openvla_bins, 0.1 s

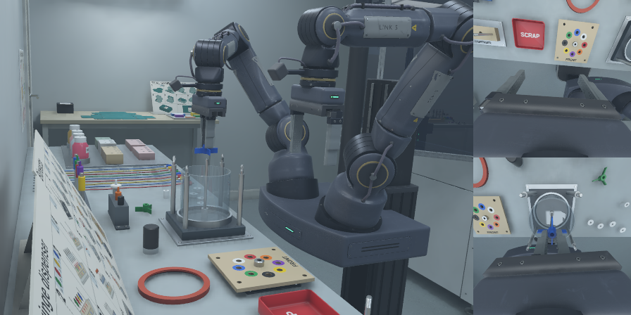R -76 -38 1199, -5 98 19, -46 -19 87, 17. L 139 -9 861, -5 98 20, -39 -20 90, 110. Base. Camera 432, 5 -98 -19

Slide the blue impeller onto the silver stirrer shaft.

128 129 128 128 128 128 0 128 128 128 128 128 128 255 128 128 128
